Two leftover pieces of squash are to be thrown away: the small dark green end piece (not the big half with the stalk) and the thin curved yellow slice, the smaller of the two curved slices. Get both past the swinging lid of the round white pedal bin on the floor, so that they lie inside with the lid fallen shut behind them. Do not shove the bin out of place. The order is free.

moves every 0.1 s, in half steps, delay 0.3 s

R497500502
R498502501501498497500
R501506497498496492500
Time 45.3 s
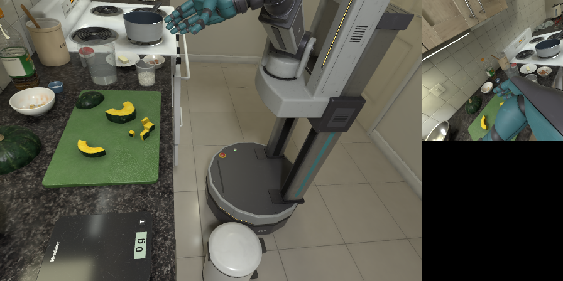C544 R488560405435546439439518577093t515490622i521603619m504605623r487605619l472601598e550548433

R506514491498492485500
R511524484499484475500
R520534476502474468500
R529542470506466464500
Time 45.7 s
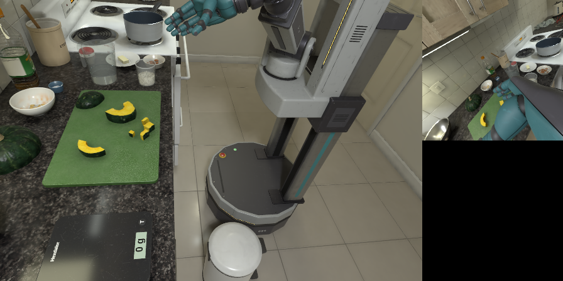C544 R489561403440549436438522575093t515490622i521603619m504605623r487605619l472601598e549548433

R537546468510460463500
R538548467512454467500
R539550469515450472500
R539552471516448476500
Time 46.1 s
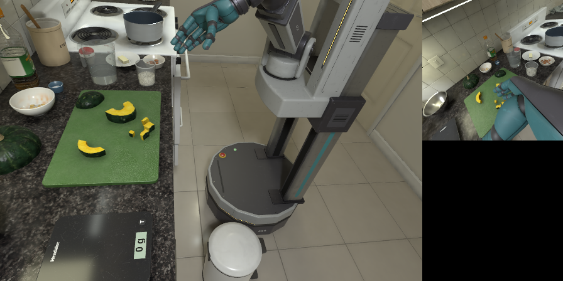C544 R496570397469562428430536562093t515490622i521603619m504605623r487605619l472602598e545546434

R541552475516446481500
R540554478517446485500
R540554480516444488500
R541554482515442491500
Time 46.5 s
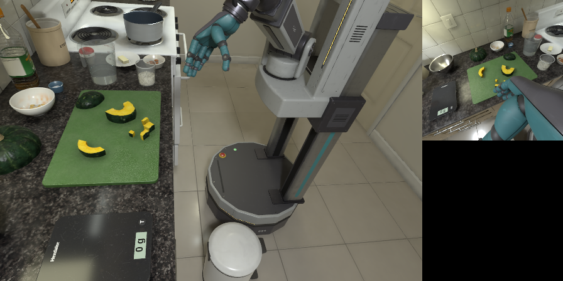C544 R506582390507572431418544538093t515490622i521603619m504605623r487605619l472602598e541548434

R542554484512442493500
R543556485511442495500
R541556486508442498500
R542556488506442499500
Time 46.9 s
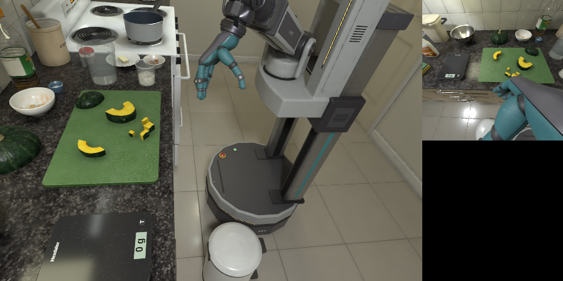C544 R517594386537577449412547508093t515490622i521603619m504605623r487605619l472602598e537554431

R543556490506444499500
R544556492506444501500
R544556492502442503500
R546558491499442503500
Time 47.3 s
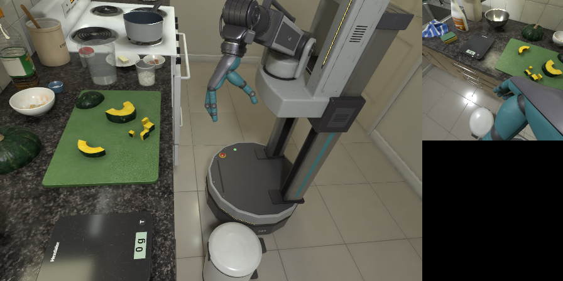C544 R527606384555579473417549474093t515490622i521603619m504605623r487605619l472602598e536563428

R549558491499442503500
R550556493498444504500
R548556494496444505500
R551556495496444505500
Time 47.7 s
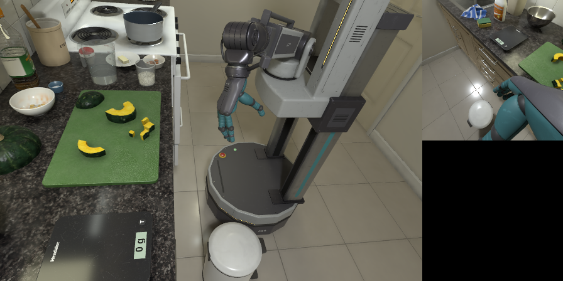C544 R538618383560580498434547442093t515490622i521603619m504605623r487605619l472602598e538573423

R552556496493442504500
R553556495491442505500
R553556495490444504500
R555556497490444504500
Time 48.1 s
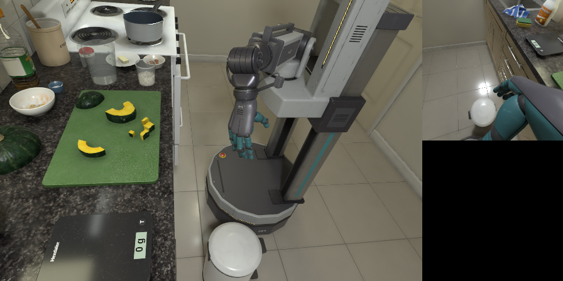C544 R549631382553583520463543418093t515490622i521603619m504605623r487605619l472602598e542583419

R556554499488444503500
R556554499488446503500
R558556499488446503500
R559556501487444501500
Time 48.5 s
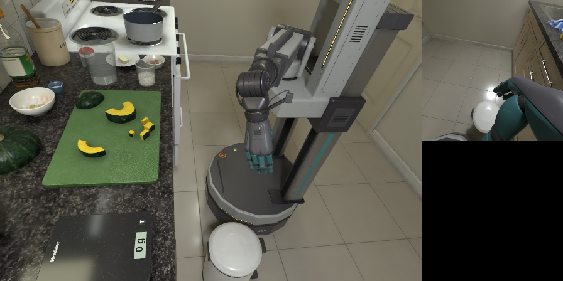C544 R560643381539586533499536407093t515490622i521603619m504605623r487605619l472602598e549593414

R558554502484444501500
R557554500483446499500
R558556502483446499500
R558556502482446497500
